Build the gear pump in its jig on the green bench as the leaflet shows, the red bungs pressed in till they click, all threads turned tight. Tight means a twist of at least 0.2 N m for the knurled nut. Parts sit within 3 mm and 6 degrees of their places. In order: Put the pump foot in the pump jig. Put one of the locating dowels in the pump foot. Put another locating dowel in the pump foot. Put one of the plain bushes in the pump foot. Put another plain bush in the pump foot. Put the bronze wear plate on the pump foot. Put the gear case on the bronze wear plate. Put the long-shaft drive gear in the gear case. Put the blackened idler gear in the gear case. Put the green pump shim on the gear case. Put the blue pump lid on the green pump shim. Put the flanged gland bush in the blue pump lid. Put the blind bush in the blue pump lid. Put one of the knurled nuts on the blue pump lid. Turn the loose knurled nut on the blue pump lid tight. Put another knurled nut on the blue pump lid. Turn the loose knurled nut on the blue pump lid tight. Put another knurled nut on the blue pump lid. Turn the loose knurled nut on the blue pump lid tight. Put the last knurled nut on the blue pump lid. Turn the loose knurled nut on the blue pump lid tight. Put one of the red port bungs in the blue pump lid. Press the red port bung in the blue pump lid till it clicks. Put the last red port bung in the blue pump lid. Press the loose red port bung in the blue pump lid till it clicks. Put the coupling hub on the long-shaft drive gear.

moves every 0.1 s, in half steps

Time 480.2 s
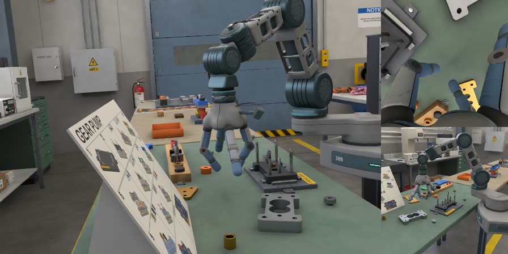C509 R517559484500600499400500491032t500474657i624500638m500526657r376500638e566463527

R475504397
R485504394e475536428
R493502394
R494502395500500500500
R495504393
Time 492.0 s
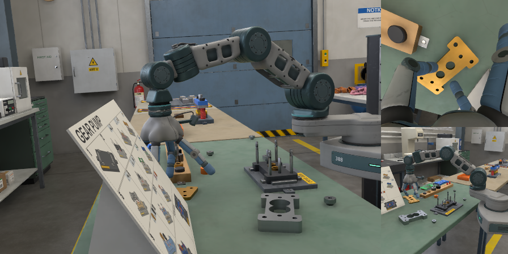C509 R478566492501600500470501404041t500469657i623500638m500530657r376500638e540484523

hold
hold
R500514500
R499526497
R499534497
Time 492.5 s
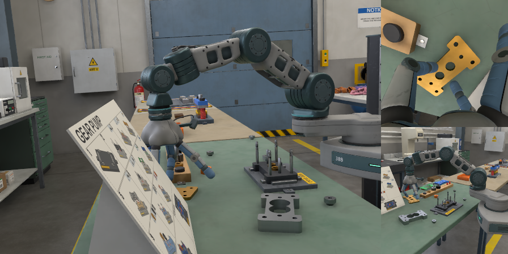C509 R477569492500600500470501404041t500469657i623500638m500530657r376500638e540485522

R501530498
R500522500
R500512500
Rm500501501
Rt500505498i499500501m500493498
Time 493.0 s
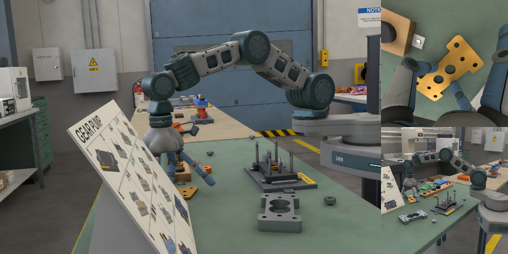C509 R477572492500600500470500404041t500469657i623500638m500529656r376500638e539486522

Rt500519492i497500503m500472487r503500503
Rt500533481i495500504m500454468r506500505
Rt500539474i493500505m500447455r507500506
Ri493500505r507500506
Ri493500505m500447454r507500505
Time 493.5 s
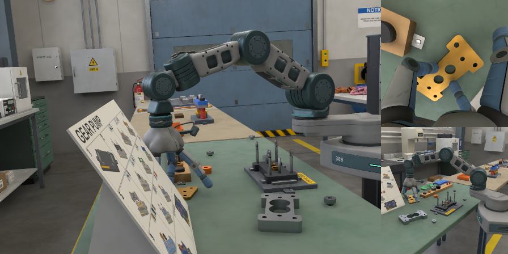C509 R477572492500600500470500404037t500471656i617500644m500528656r383500644e539486522

Ri494500504r507500505
Ri494500504r507500505
Ri494500504r507500505
R499506502i495500503r507500505
R500486500i495500503r504500503
